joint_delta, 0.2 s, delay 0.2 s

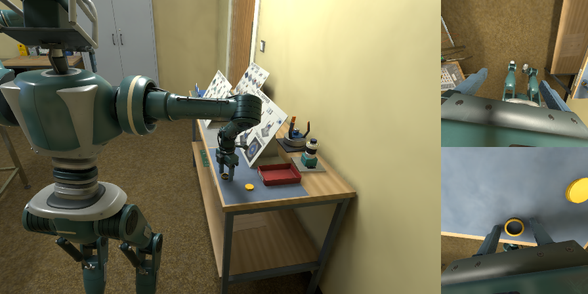R joints 54 98 -95 113 -103 51 -109, 255 -482 14, 0 0 -100, -79 -61 0, 62. L joints 138 40 -108 104 -52 97 -120, 382 166 420, 0 0 -100, 0 -100 0, 110. Torso joints 424. Base. Camera -669 -508 684, 87 5 -50, 8 -100 3

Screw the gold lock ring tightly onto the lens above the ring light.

R500500500500500500500447 B500500500
